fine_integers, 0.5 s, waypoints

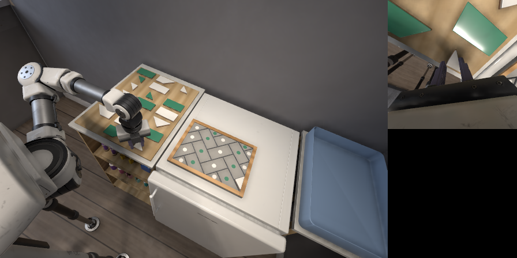R 500 -17 884, 0 0 -100, 88 -47 0, 30. Base. Camera 302 -382 1537, 52 31 -80, 65 -75 13
50016,-1676,88442,26918,16166,0,3028,0,0,0

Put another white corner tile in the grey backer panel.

52995,-6219,92635,27722,14864,-44,1946,0,-1,0
